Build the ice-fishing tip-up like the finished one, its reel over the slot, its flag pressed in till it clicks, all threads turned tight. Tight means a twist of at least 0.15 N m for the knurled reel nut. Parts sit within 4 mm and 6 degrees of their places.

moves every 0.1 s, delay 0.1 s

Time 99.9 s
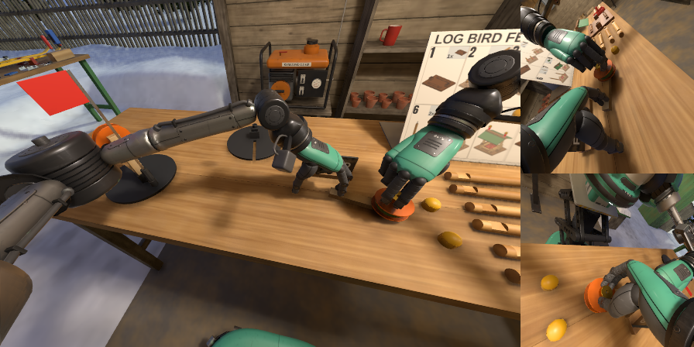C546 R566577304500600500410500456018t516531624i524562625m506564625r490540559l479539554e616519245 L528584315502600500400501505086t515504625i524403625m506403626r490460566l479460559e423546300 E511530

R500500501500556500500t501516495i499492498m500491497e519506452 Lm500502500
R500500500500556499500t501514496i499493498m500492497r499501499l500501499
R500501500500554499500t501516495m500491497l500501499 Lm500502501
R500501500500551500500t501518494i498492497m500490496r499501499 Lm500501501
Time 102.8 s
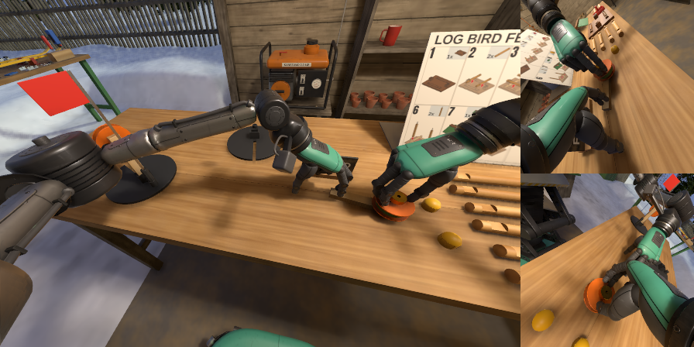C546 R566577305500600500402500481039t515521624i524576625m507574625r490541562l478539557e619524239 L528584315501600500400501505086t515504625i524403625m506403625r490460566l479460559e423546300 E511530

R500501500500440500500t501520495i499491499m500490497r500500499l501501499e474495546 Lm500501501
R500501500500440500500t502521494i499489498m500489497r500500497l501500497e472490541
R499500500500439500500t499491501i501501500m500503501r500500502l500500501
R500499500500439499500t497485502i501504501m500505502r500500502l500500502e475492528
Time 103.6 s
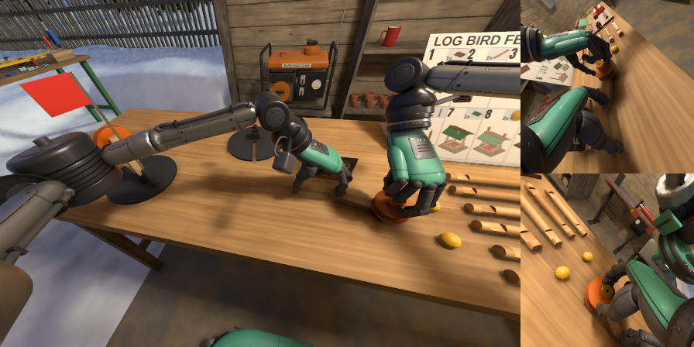C546 R566578305499600500513500401041t514517624i524573625m506573626r490540565l479539559e603519261 L528584315501600500400501505087t515504625i524403625m507402626r490460566l479460559e423546300 E511530

R501500501500500499500t501504500m500499500
hold
R500500500t500505500i500495500m500497500
R499500498t500506500i500494500m500495500 Lm499500501
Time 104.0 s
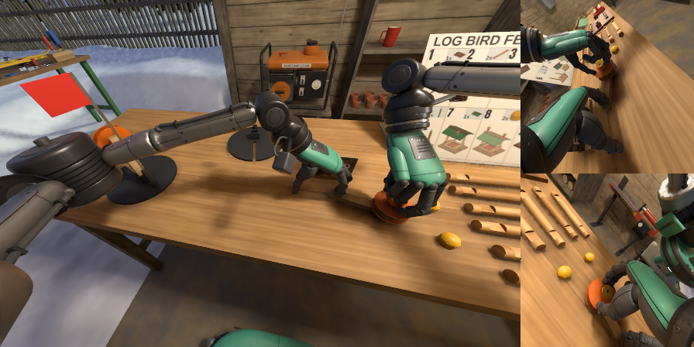C546 R566578305500600500513500401037t515521625i524573626m506572625r490540566l479539559e603518261 L528584315501600500400501505086t515504625i524403625m507403626r490460566l479460559e423546300 E511530

R499500497i500494500m500495500 Lm499500500
Rt500505500i500494500m500495500
Rt500505500m500495500
Rt501511497i499494498m500495498
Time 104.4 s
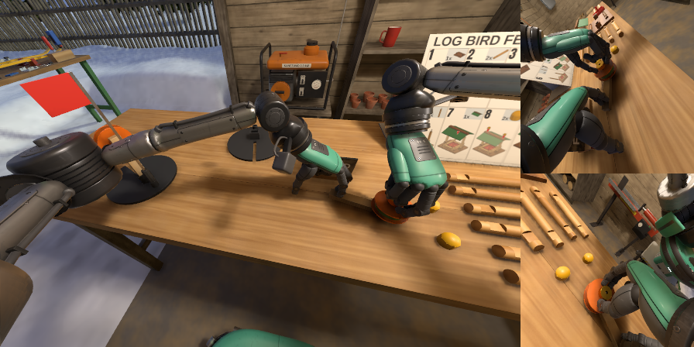C546 R566578304500600500513500401025t515526625i524566626m506567625r490540566l479539559e603518261 L528584315501600500400501505086t515504625i524403625m506403625r490460566l479460559e423546300 E511530

R500501500t503529489i498485495m499487494r500500498l500500498
Rt505541479i497479491m499480490r500500497
R500500500500505500500t504536483i497481493m499483492l501500497
R501500500500525500500t504534484m500483492r500500497e507500493
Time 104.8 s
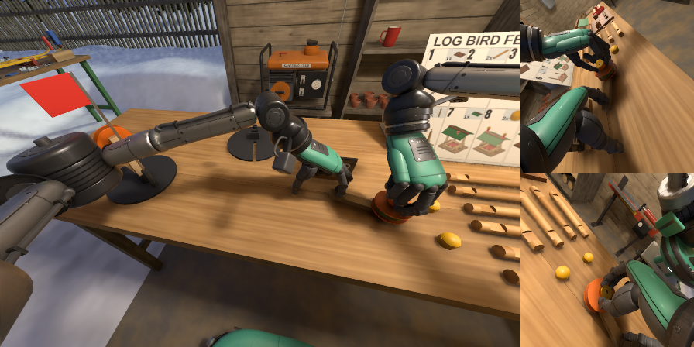C546 R566578304500600500513500401018t515531624i524563625m506564625r490540564l478539558e603518261 L528584315501600500400501505087t515504625i524403625m506402625r490460566l479460559e423546300 E511530

R501500500500546500500t504531487i496483494m500484493r500500497l501501498
R501500500500555499500t503523492i497487496m500488496l501500498e520503478 Lm500501501
R501500500500557499500t502515495i498491497m500492497r500500497l500500498
R500500500500557500500t502511497i499493498m500494498l500500498e525504466
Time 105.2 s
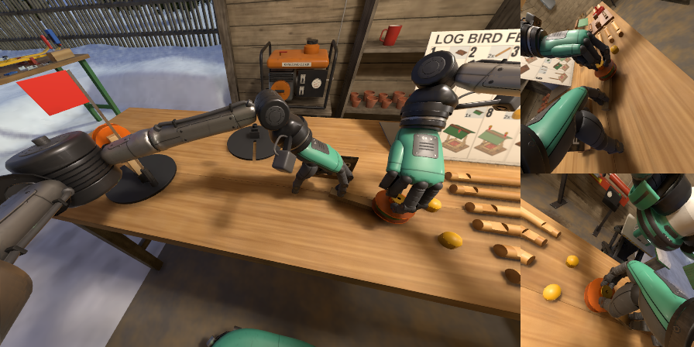C546 R566577303500600500460500409018t515531624i524563625m506565625r490540561l479540555e608519255 L528584315501600500400501505086t515504625i524403625m506403625r490460566l479460559e423546300 E511530

R500501500500557500500t501503499i499497499m500498499r500501497l500500498 Lm499500501
R500501501500557500500t501504499i499496499m500497499l500501498e525504454
R501501501501557500500t502512497i499493498m500494498r499502499l500501499
R501501501501557499500t503521494i498489497m500490497
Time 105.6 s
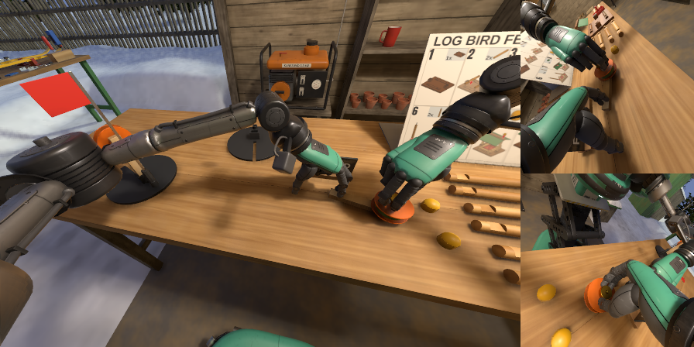C546 R566578304501600499405500468020t515529624i524563625m506565625r491541558l479540553e619521240 L528584315501600500400501505086t515504625i524403625m506403625r490460566l479460559e423546300 E511530

R501501501500556499500t504529489i497485495m500485494l500501500e514510453
R501501501500554500500r500501499l500501499 Lm500501501
R500501501501551500500t503521493i497488496m500489496r500501498
R500501501501549499500t503519493i498489496m499490496
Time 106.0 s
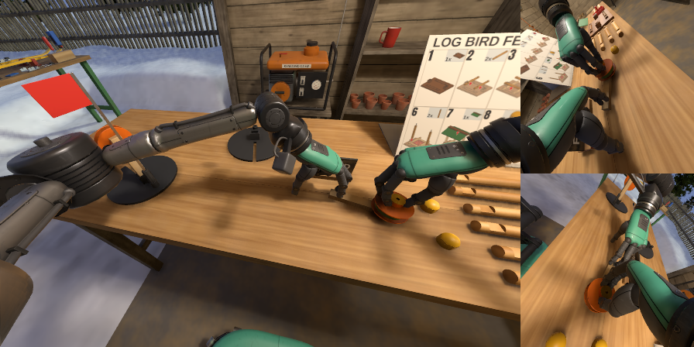C546 R566578304500600499412501548018t515530624i524563625m506564625r490542557l478541552e625525221 L528585316501600500400501505087t515504625i524403625m506402625r490460566l479460559e423546300 E511530

R500501501500548499500t502518494i498490497m499491497
R501501501500547499500t502511497i498494498m500494498r500501499l500500499 Lm501501501
R501501501500546499500t502514496i498493498m500493498
R501501501500533499500t502515495i498491497m500492497
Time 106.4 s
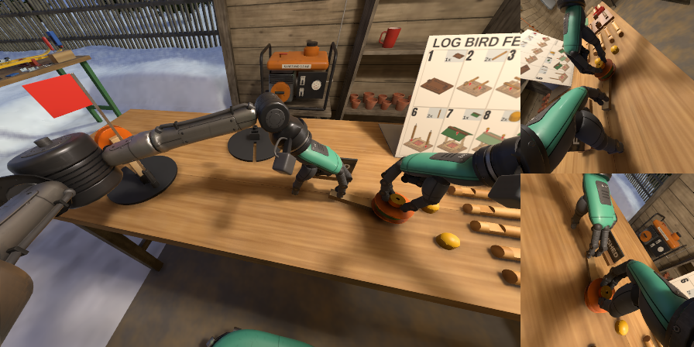C546 R566578304499600500464500593019t515530624i524563625m506564625r490543556l478542551e626528214 L528585316501600500400501505087t515504625i524403625m506402625r490460566l479460559e423546300 E511530

R501501501500515499500t502517495i498490497 Lm500502501
Rt503518494m500491496
R502501500500501500500t504521493i498489497m500490496
hold
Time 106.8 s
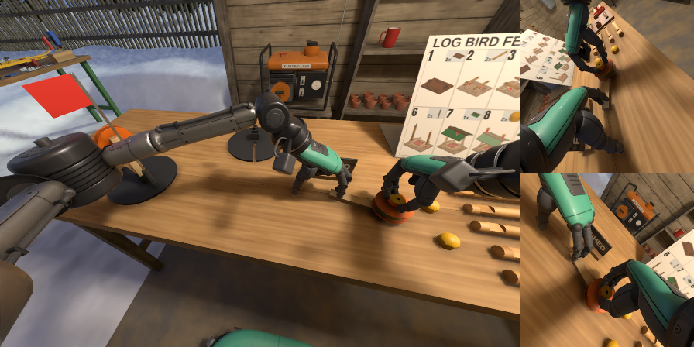C546 R566578304500600500492500600019t515530624i524563625m506564625r490544555l478542550e626527216 L528585316501600500400501505087t515504625i524403625m506402626r490460566l479460559e423546300 E511530

Rt503521493i497488496
Rt503519494i497489497 Lm500502500
R501501500499499499500t501509498i499495499m500496499
R501501500499497499500t500499500i501500500m500501500
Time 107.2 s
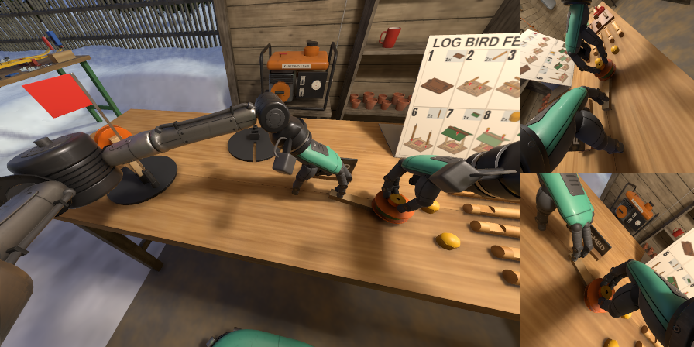C546 R566578304499600501493499600018t515530624i524563625m506564625r490543555l478542550e626527216 L528585316501600500400501505087t515504625i524403625m506402626r490460566l479460559e423546300 E511530

R501501500499490500500i500501500
R501501500499481501500t500499500i500502500m500502500
R501502500500473501500t500498500i500503500m500502500
R500502500500468501500t500496500i500504500m500504500 Lm500502501
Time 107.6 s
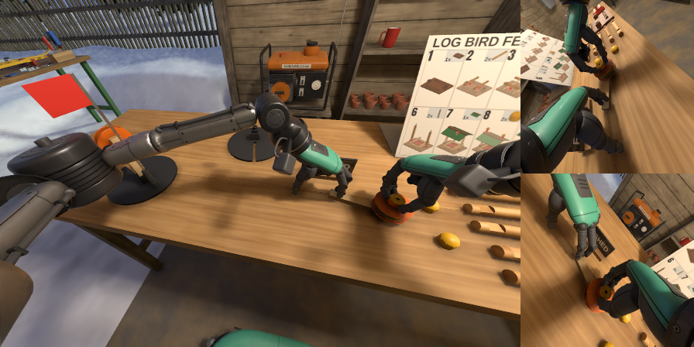C546 R566578304500600500479500598022t516528624i525565626m506566625r490543555l478542550e626528214 L528585316501600500400501505087t515504625i524403625m506402625r490460566l479460559e423546300 E511530

R500502500500465500500t499493500i500509500m500506500r500498504l501499504
R500502501500464500500i499509500l500499503
R499502501499463501500i499509500m501505500r500498507l501498506
R499502500499462501500r500499503l500499502
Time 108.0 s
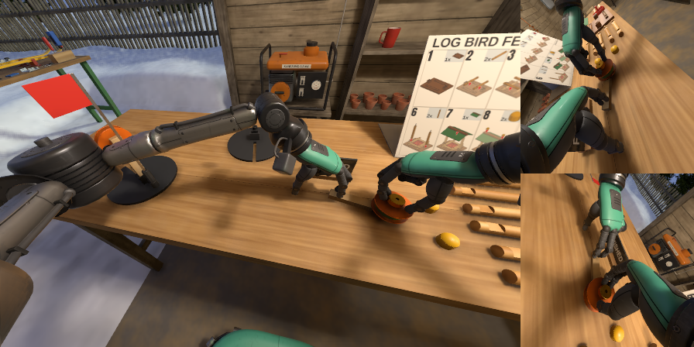C546 R567578304501600500431500572035t515521624i524572625m506571625r490542559l478541553e626528216 L528585316501600500400501505086t515504625i524403625m506403625r490460566l479460559e423546300 E511530

R499502500500472501500t500499500i500504500m501503500l501498503
R499502500500487501500r500500502l501499503
Rt500501500i501499500m500500501r500499505l501500504
Rt500509499i500497500m500497500r500499503l500501502
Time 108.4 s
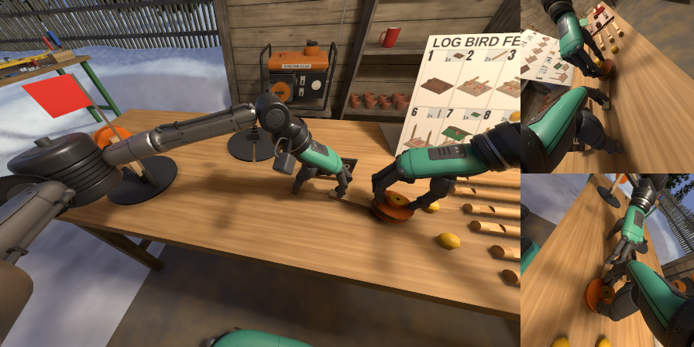C546 R566578304500600500412500547040t516520624i523576625m507574625r490541562l479539557e625528220 L528585316501600500400501505087t515504625i524403625m506402625r490460566l479460559e423546300 E511530

Rt501522495i499490499m499490498r500500499l500501499
R501502501t503537486i498482496m499482494r500500497l500500497
R501502501t505543478i498476493m499478491r500500497l501500497
R500502501i499482494r500500497
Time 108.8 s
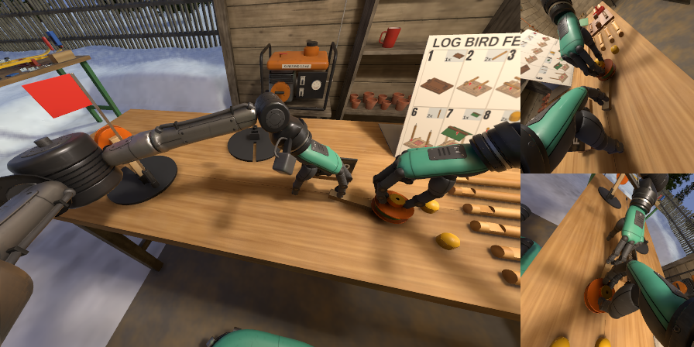C546 R566578304500600500412500547020t516532622i523567624m506567624r490540563l479540558e625528220 L528585316501600500400501505086t515504625i524403625m506403625r490460566l479460559e423546300 E511530

Rt505540478i498482494m499478490r500500497l501501498
Ri498482494l500500498
Rr500500497l500500498
Rl500500498
